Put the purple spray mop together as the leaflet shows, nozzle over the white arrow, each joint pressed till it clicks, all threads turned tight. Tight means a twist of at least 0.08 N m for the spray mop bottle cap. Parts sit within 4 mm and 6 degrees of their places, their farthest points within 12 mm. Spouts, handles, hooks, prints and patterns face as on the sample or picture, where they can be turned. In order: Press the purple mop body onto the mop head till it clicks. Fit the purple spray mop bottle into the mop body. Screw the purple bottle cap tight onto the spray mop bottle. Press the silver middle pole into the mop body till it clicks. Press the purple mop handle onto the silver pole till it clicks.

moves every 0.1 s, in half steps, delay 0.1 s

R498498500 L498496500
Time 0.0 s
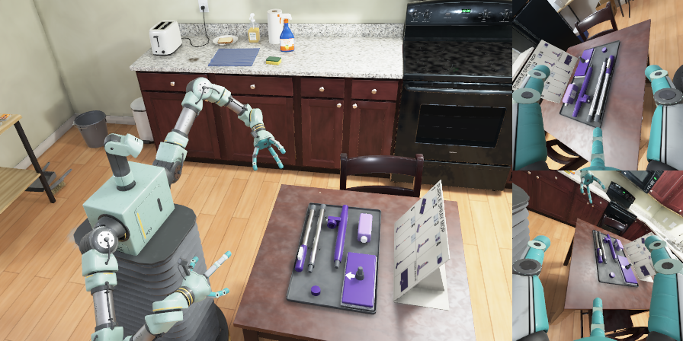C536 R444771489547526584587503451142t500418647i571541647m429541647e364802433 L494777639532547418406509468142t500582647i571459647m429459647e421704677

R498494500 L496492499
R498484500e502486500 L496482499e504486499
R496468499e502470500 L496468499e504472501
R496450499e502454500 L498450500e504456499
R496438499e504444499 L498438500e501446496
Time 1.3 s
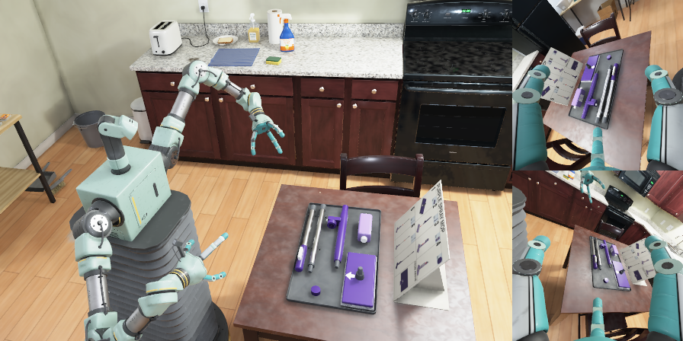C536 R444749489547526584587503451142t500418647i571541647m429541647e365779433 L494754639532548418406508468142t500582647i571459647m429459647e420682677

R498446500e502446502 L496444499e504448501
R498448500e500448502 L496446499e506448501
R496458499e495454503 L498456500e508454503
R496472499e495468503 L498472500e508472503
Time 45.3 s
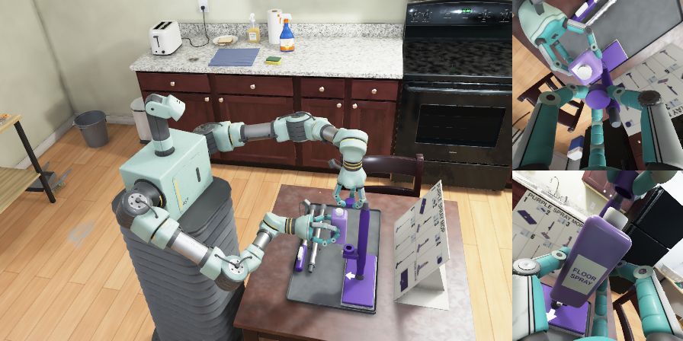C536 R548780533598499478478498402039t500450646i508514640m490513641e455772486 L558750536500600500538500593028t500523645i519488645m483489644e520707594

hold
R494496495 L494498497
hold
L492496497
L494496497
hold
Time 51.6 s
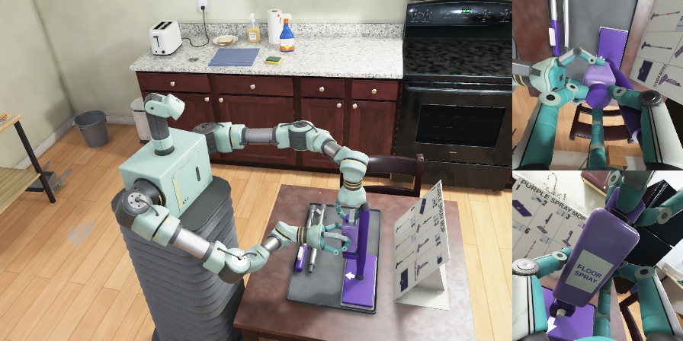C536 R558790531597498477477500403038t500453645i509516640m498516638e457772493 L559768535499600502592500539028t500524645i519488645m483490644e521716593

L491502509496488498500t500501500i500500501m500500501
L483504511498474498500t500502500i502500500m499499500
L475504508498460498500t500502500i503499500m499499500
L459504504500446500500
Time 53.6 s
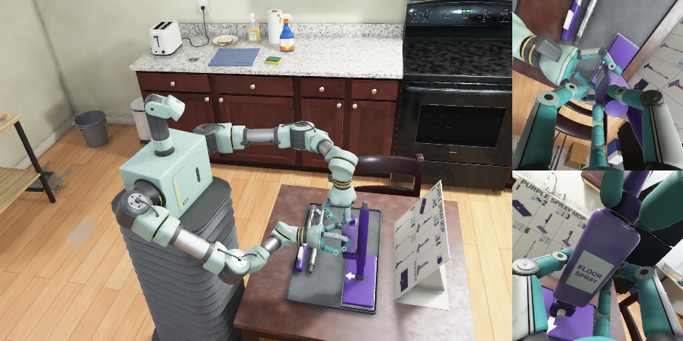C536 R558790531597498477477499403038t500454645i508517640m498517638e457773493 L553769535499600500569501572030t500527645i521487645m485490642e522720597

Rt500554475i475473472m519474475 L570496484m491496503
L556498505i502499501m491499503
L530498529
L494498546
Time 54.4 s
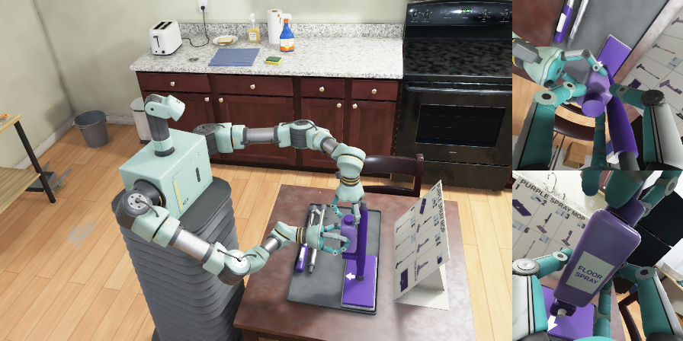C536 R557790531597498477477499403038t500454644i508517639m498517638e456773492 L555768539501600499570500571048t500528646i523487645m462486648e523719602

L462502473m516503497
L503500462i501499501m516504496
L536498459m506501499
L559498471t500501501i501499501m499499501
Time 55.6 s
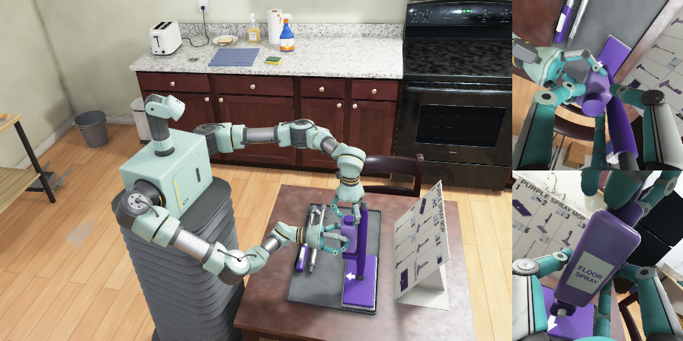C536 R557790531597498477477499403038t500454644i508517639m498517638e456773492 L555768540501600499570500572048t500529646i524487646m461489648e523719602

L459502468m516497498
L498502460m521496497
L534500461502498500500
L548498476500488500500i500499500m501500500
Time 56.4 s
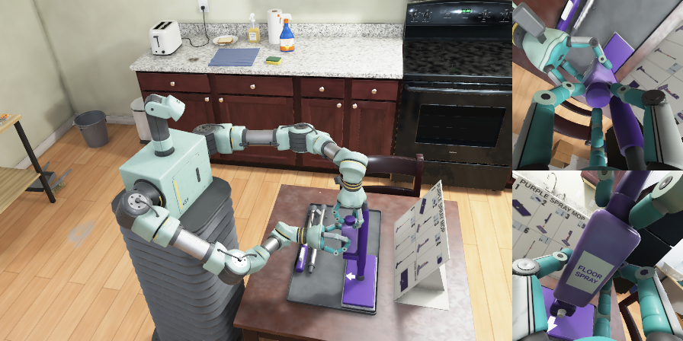C536 R558790531597498477477499403038t500454645i508517639m498517638e457773493 L559769534500600500551500586042t500529646i525485646m475485646e522719594

hold
L496498504t500501500
hold
hold
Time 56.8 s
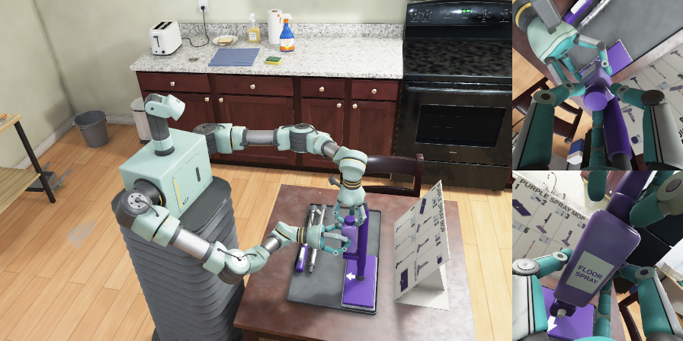C536 R558790531597498477477499403038t500454645i508517639m498517638e457773493 L559769536500600500538500592043t500530646i525485646m474485647e522720595

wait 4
L498496500
hold
hold
hold
Lt500496500i498502500m503502500
Lt500495500i497502500m504502500
Lm504502500
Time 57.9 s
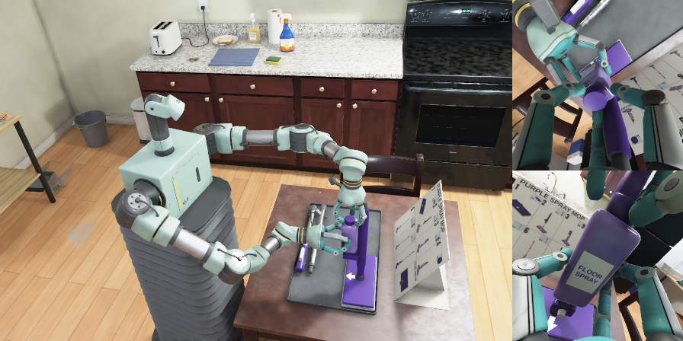C536 R558790531597498477477499403038t500454645i508517639m498517638e457773493 L559769536500600500538500592041t500528646i525486646m475486647e522720595

Lt500496500i497502501m504502500
Lt500496499i496502499m505503498
Lt500483493i478512489m523513488
Lt500471483i463521473m537522472
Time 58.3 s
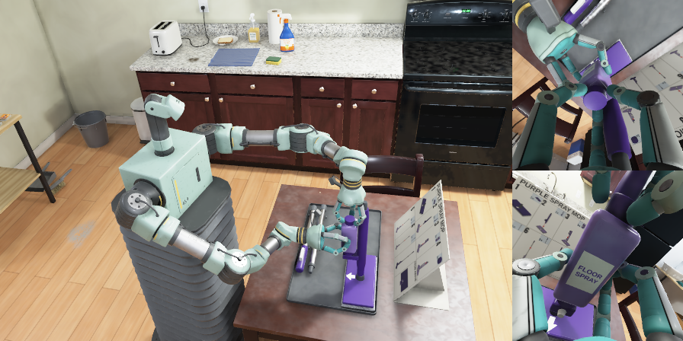C536 R558790531597498477477499403038t500454645i508517639m498517638e457773493 L559769536500600500538500592033t500523646i522487647m478487647e522720595

L498498502t500471481i461522468m540523467
L498498502500502500500t500478486i466518475m535518475
L498496502500520500500t500483491i472514483m529513483
L496496502500542500500t500481490i470516480m532515480
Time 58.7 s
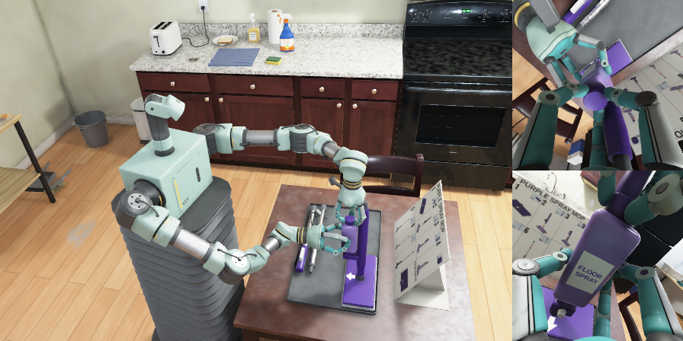C536 R558790531597498477477499403038t500454645i508517639m498517638e457773493 L559769536500600500539500592028t500518644i521489645m479490645e522720595

L498496502500558498500t500479488i467519476m535516476
L498496502500564498500m537515475
L498496502500566498500i470521477m538512476
L496496502500564500500i471523478
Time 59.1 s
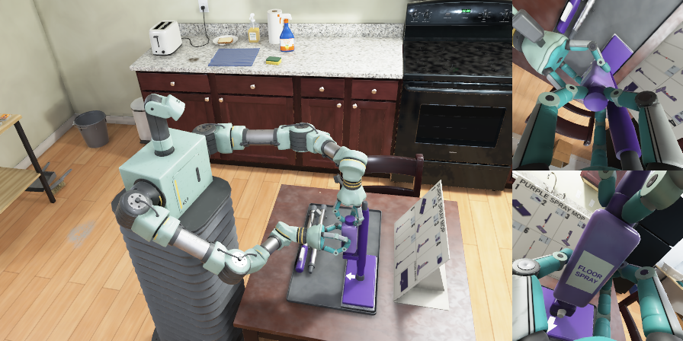C536 R558790531597498476476499403038t500454645i508517639m498517638e457773493 L559769536500600500566500575028t500518644i517485645m476494645e522719596

R498496500500500500500 L496498500500498500500i474525479m540508476
Li476527479m541507476
Li477528479m542505476
hold
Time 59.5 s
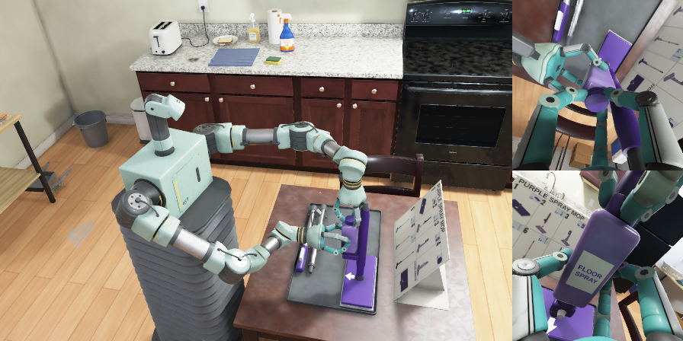C536 R558790531597498476476499403038t500454645i508517639m498517638e457773493 L559769536500600500569500572028t500519644i517485645m476493646e522719596

hold
Rt500549480i475477475m520477477 L496496502t500481489i474522480m538510476
Rt500525495i488489492m510490492 L496492502t500491496i488511494m517506493
Rt500499500i500500501m500500501 L496490502t500501500i500500501m500500501
R496498498t500497499i501500500m499500500 L496486502t500502500i501499500m499499500
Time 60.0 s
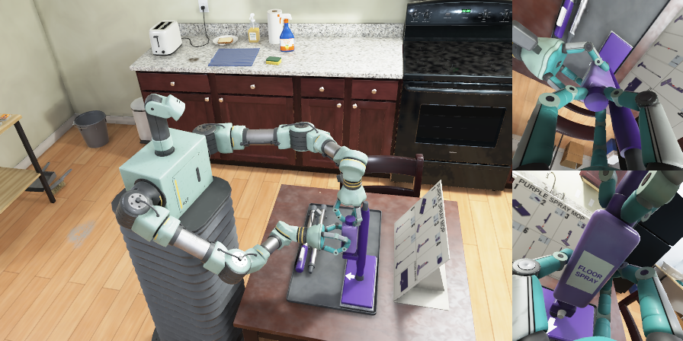C536 R558790531597498476476499403040t500454645i508518640m497518638e457773493 L559769536500600500568500573029t500519644i518485645m476493646e522718596

Rt500496499i502500500m498500500 L496484502t500502500i503499500m499498500
Rt500497500i502501500m497501500 L494480501t500503500i503499499m499498499
Rt500492501i516506503m483507504 L487476507500502500500t500508501i507499500m497495500
Rt500484501i530514505m464512507 L478472516500506500500t500508502m497494500
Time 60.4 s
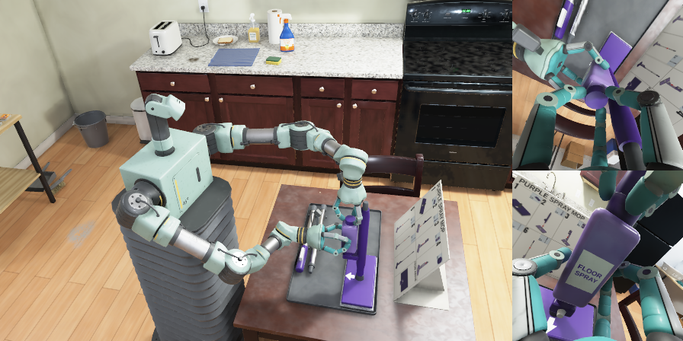C536 R558790531597498476476499403046t500449644i511519641m495519639e457773493 L559767536500600500569500573036t500523645i521483645m473491646e522717596

Rt500488501i533509505m463511507 L467468531500510500500t500507501i506500501m499494500
R496496500t500495501i524505503m472506504 L456466544500514502500t500504501
R492496501t500503501i513500501m485501501 L444468561500518502500m501498500
R484496503t500506501i506500500m493499500 L437478577500524504500
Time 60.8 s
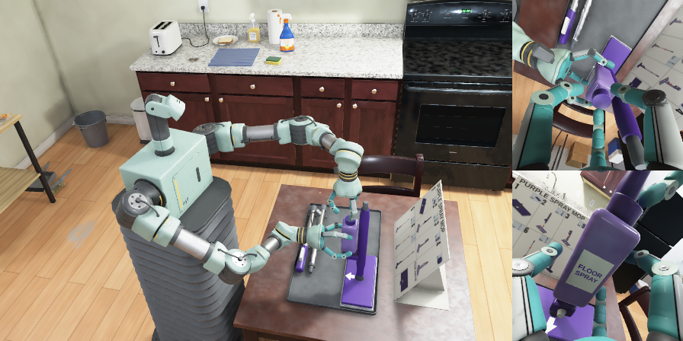C536 R558790531597498476476499403096t500436646i544528646m457529647e457773493 L554762542500600500573500568048t500531646i527483646m471484646e523714606

R472498503t500507500m496499500 L433496594500530504500t500501500
R459498506t500505500i502500500 L436516607500536504500
R447496507500498498500 L443538615500540504500
R435492506498496496500 L453554618500542504500
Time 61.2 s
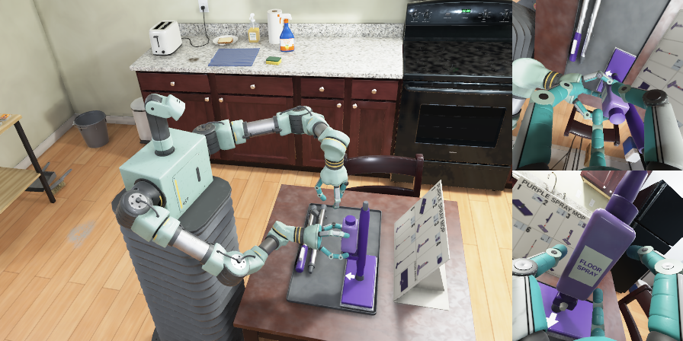C536 R553790532597498476476499403096t500444646i548528646m452528647e454775491 L544762558498600499584502554048t500532646i527483646m472484646e521716626

R422488497497492492500 L467574618499542506500
R415482486493488487500 L476588612499542506500
R410476470492482481500 L485602603501542506500
R412468456488476475500 L488610589502544504500
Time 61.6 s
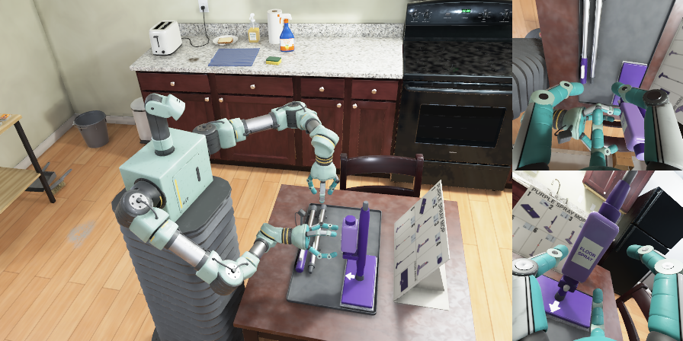C536 R541788532598493482481498402096t500444646i548528646m452528647e448779481 L538775578495600499595505532049t500532646i527483646m472484646e516724646

R415458438485470469500 L491620574500544504500
R418452426483466464500 L493630560500544504500
R421446419481462460500e449430375 L496636544500542504500
R421444413480460458500e448420383 L497640532500540504500
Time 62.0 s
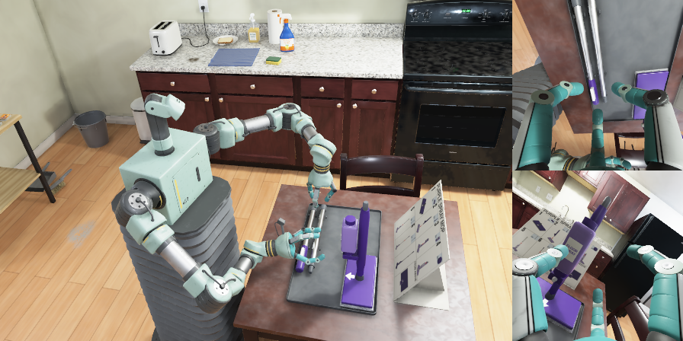C536 R526781522597475500498491400096t500444646i548528646m452528647e439772460 L537796590492600501600508506049t500532646i527483646m472484646e512733654

R424442411480458458500 L498634522500536504500
R424442409480458458500 L499624516498534502500
R426442411480458458500 L499602512498528502500
R427444413480458458500 L497580510498522500500
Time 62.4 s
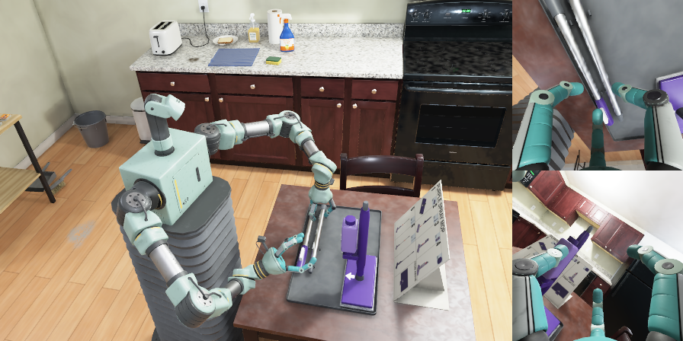C536 R513771508585454526518478404096t500444646i548528646m452528647e428758442 L537819594490599502598510484049t500532646i527483646m472484646e511742653

R433448420481462462500e456440450 L497556506500516500500
R440454430483466466500 L498538504500510500500
R449460443486472473500 L500518500500506500500
R458468454488476477500 L498506502
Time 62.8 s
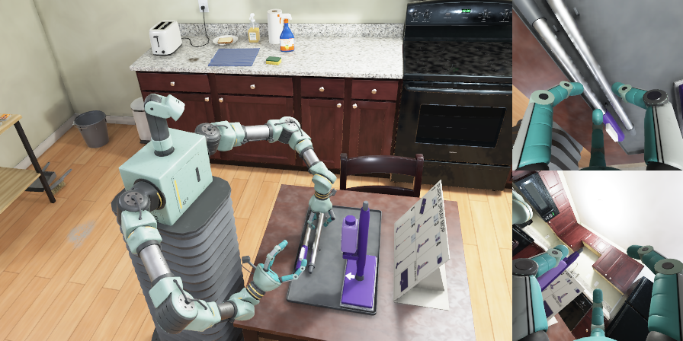C536 R502763495565442549531462413096t500444646i548528646m452528647e421749435 L537829596490599503596511475049t500532646i527483646m472484646e510746651

R469476467491484483500
R480484478495488488500
R489488489
hold
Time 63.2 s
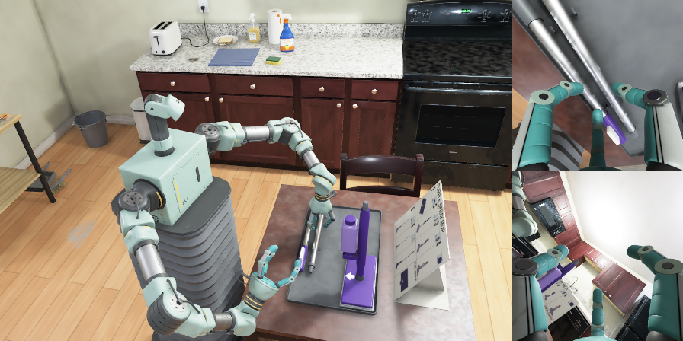C536 R497759490554439558536455418096t500444646i548528646m452528647e418747433 L537830596490599503596511474049t500532646i527483646m472484646e510746651

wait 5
R498498502
hold
hold
hold
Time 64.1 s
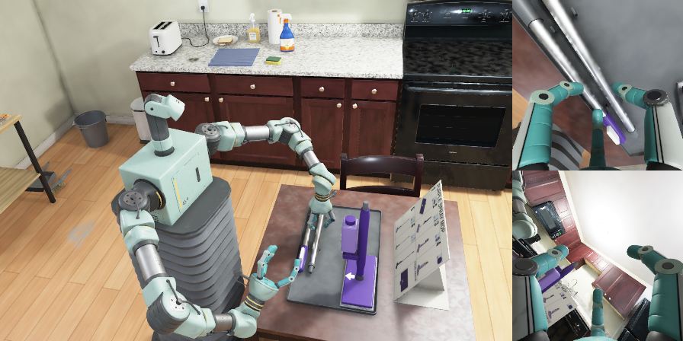C536 R497759490553438558536455418096t500444646i548528646m452528647e419747433 L537830596490599503596511475049t500532646i527483646m472484646e510746651

L498506498
L496518498
L494534497
L492546497
L492554497500498498500
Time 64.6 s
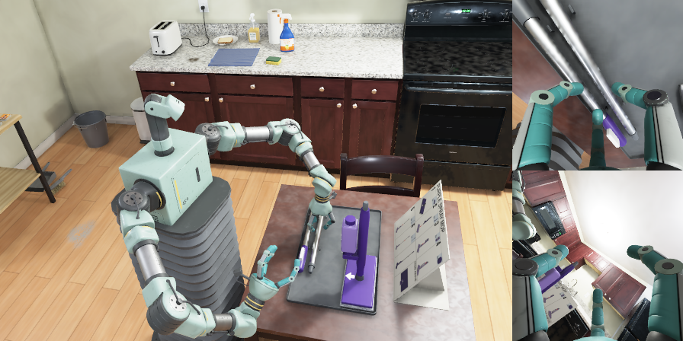C536 R497759490553438558536455418096t500444646i548528646m452528647e419747433 L537834595490599503596511475049t500532646i527483646m472484646e510749650

L492552499
L494542501
L496526502
L496514500
